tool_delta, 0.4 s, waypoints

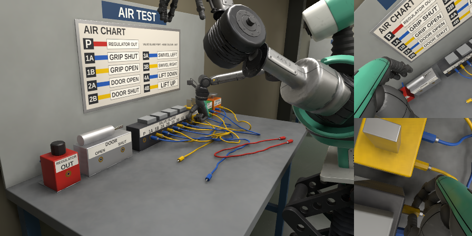R 64 367 1217, -58 76 -28, 57 63 52, 2, tips 17 34 106, 19 56 107, 7 46 62, -10 43 56, -22 42 51. L 22 -84 804, 0 100 0, 83 0 -56, 96, tips 15 12 123, 21 -106 124, 4 -106 125, -13 -107 122, -28 -104 102. Base. Camera 404, 0 27 96, 100 0 0

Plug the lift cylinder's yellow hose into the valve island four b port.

R511498504500500500499t505523485i505479484m500500500r500500500l500500500 L500499500 B500500500
